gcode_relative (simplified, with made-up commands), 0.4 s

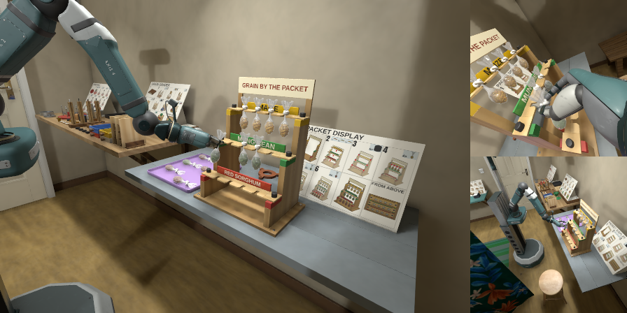R 661 -224 238, 92 26 -30, 21 -96 -17, 8, tips 15 32 124, 15 64 125, 7 45 63. Base. Camera 260 -880 446, 56 76 -33, 81 -58 4

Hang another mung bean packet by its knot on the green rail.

G91 G1 X12.7 Y-6.4 Z1.2 A-6.9 B-6.4 C1.0 S0.0
